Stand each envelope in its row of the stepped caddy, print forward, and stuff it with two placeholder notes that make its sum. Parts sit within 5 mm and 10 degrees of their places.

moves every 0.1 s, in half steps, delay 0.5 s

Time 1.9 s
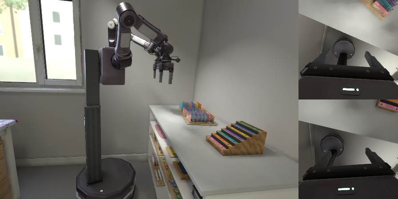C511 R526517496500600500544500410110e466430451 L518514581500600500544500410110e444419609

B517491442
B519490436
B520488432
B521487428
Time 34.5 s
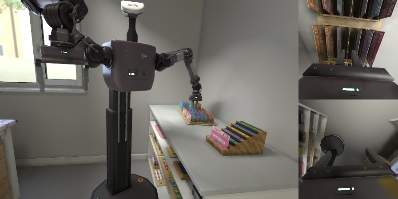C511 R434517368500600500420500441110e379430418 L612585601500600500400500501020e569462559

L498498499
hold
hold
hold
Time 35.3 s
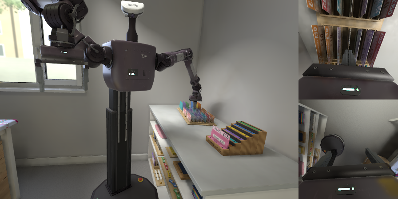C511 R434517368500600500420500441110e379430418 L612585601500600499400500501000e569462560

L495418482
L493414459
L493422432e477420465
L492440412500498500500e479430461
L490460400500496500500e479442465
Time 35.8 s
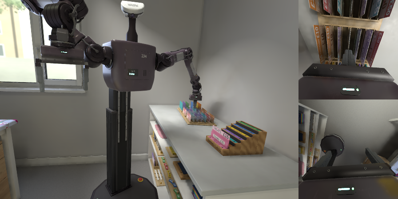C511 R434517368500600500420500441110e379430418 L612580601500600500400500501000e567456559

L490478395500494500500e483456472
L489488393e485466475
L489494390497496501500e488474479
L488494392497496501500
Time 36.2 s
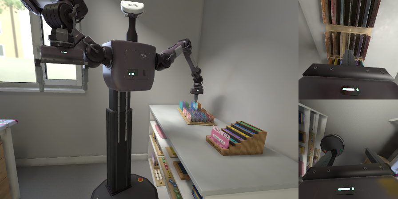C511 R434517368500600500420500441110e379430418 L611565593500600500400500501000e563443554

L489494393500496500500
L490494391500496500500
L490494391
L489494393500496500500e502504501
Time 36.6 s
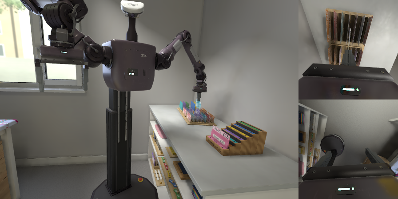C511 R434517367500600500420500441110e379430418 L610559569501600500400501498000e559432547

L489494393e508514511
L488494392498496499500
L489494393
L490496391499496502500
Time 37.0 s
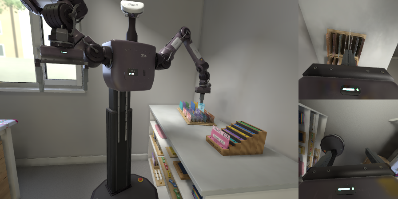C511 R434517367500600500420500441110e379430418 L608558545500600500400500495000e558429543

L490496391
L490494391498498499500e542522469
L490494391498496499500e544520459
L488494392500496500500e546522451
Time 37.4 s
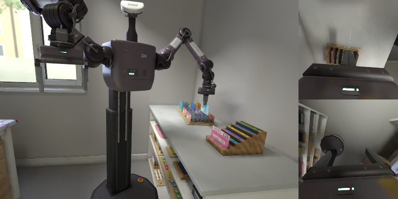C511 R434517367500600500420500441110e379430418 L606557521501600500400501492000e559430544

L490494391500496500500e545520439
L490494391498496499500e537514427
L490496391498496499500
L490498395498496499500
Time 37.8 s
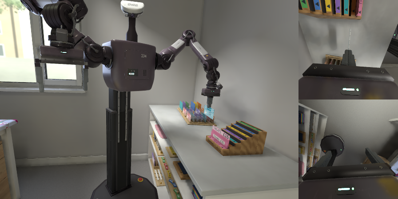C511 R434517367500600500420500441110e379430418 L605556496500600500401500490000e568435539

L492502412e522518431
L491506431e519522447
L494508457e515520465
L497510479e512518479
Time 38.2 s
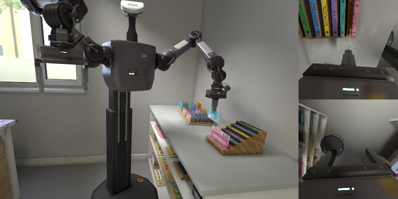C511 R434517367500600500420500441110e379430418 L603555472500600501401500486000e577439526

L499506493e507512490
hold
hold
hold
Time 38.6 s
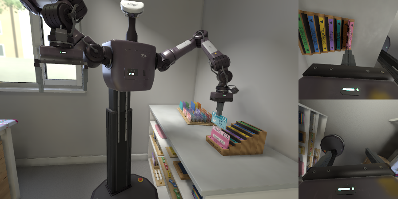C511 R434517367500600500420500441110e379430418 L602556452501600501401501484000e582442511

hold
hold
L501498503
hold
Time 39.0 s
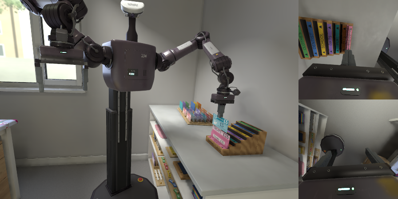C511 R434517367500600500420500441110e379430418 L602557449501600500401501484000e584444509

L501498503
hold
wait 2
L501510503
L504522502
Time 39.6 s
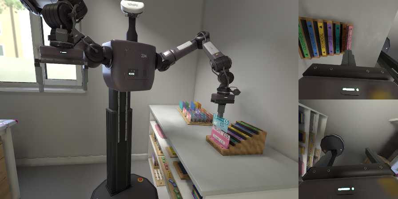C511 R434517367500600500420500441110e379430418 L602557449501600500401501484000e584444509

L506532501
L511538501500500500500
L508538502
L505534503
L503530504500500500500
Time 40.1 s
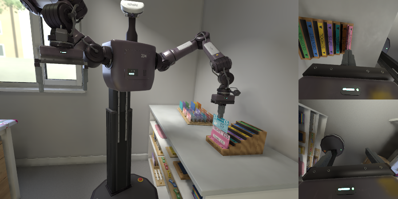C511 R434517367500600500420500441110e379430418 L602559449501600500401501484000e584444509

L500526504502500501500
L497522501
L496520498502500501500
L497514501
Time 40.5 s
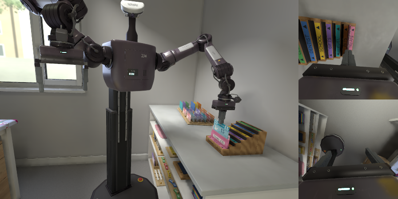C511 R434517367500600500420500441110e379430418 L604568449500600500401500484000e586449505

L497508501
hold
hold
hold
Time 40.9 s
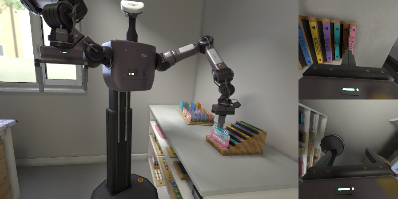C511 R434517367500600500420500441110e379430418 L604573450500600501401500484000e587452503

L499498502500500500520
hold
hold
hold
hold
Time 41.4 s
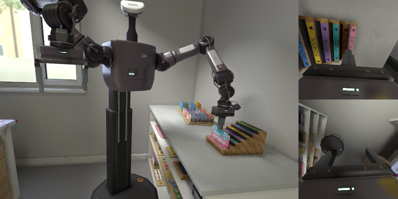C511 R434517367500600500420500441110e379430418 L604575449499600502401500484000e588453501

hold
hold
hold
hold
hold
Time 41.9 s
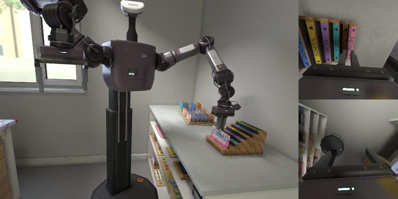C511 R434517367500600500420500441110e379430418 L604575449499600502401500484020e588453501

L501490512
L506482525
L512482554
L516488581500502500500
L521494599500504500500
L523498609500504500500e489498583
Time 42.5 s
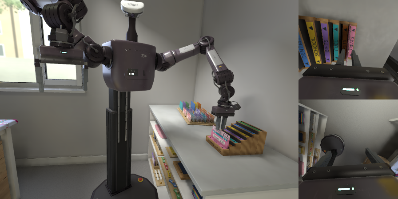C511 R434517367500600500420500441110e379430418 L604575449499600502401500484020e588453501

L520500610500504500500e483498581
L521500608501504498500e478496574
L521502608500504500500e475492561
L521502608500504500500e473482547
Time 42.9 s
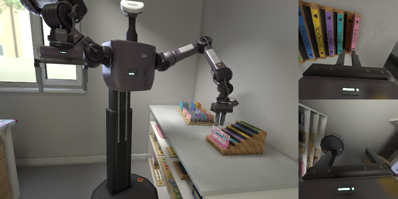C511 R434517367500600500420500441110e379430419 L607572463499600502401500485020e587451517

L520500610e473476533
L521500612501502498500e473476523
L522502611500504500500e479480516
L522502611e483484512
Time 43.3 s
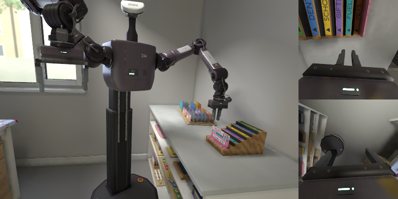C511 R434517368500600500420500441110e379430418 L611572484500600501401500488020e583451531

L520500610500502500500
L520500610501504498500
L521500608501504498500
L521502608500502500500
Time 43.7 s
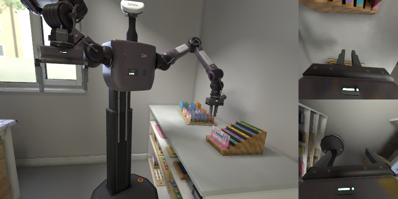C511 R434517367500600500420500441110e379430418 L616572507500600501400500491020e577446539

L521502608500502500500
L521500608500504500500
L521500608501504498500
L521502608501504498500
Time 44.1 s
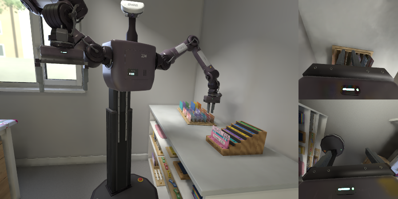C511 R434517367500600500420500441110e379430418 L621573532500600501400500493020e573443542

L521500608500504500500
L519500607500504500500
L520504605499504497500
L520508601499504497500
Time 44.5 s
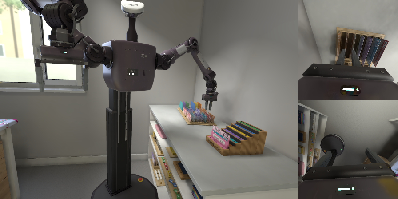C511 R434517367500600500420500441110e379430418 L626573556500600500400500496020e573446545

L516512586
L512514568
L507514541
L504514520
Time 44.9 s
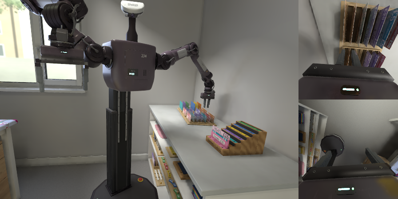C511 R434517368500600500420500441110e379430418 L631574580499600500400499499020e575455549

L498508508
hold
hold
hold
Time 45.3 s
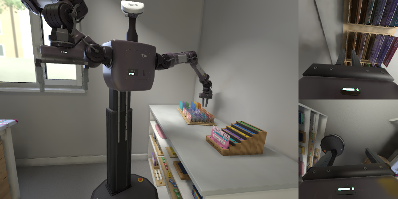C511 R434517368500600500420500441110e379430418 L635577599500600499400500501020e577469554

hold
hold
L496498498
hold
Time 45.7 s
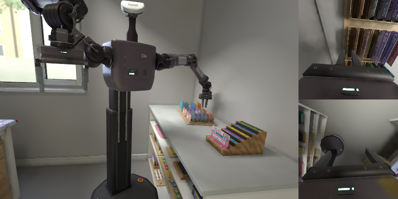C511 R434517367500600500420500441110e379430418 L635579601500600500400500501020e577473555

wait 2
L500510500
L502522501502500501500
L502526501
L499520502500500500500
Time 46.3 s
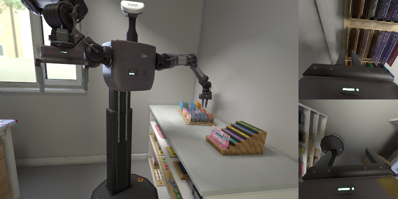C511 R434517367500600500420500441110e379430418 L635579601501600500400501501020e577473555

L497510501
hold
hold
L498498499500500500480
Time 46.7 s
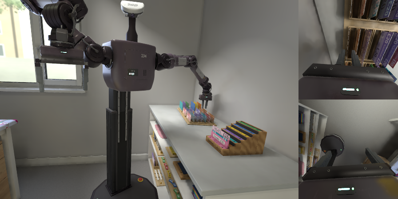C511 R434517368500600500420500441110e379430418 L636583601500600500400500501020e577475554

hold
hold
hold
hold
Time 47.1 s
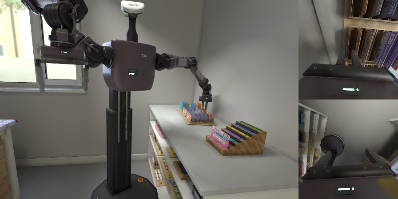C511 R434517368500600500420500441110e379430418 L636585601500600500400500501020e578479554

hold
hold
hold
L497486501
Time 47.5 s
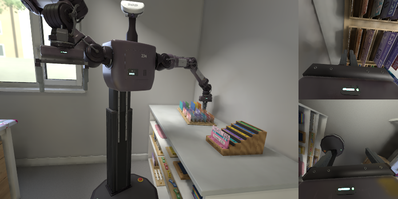C511 R434517367500600500420500441110e379430418 L636585601500600500400500501001e578479554

L496468500
L495444496
L494424486
L488416465
L484420441
L478438421500498500500e486410464
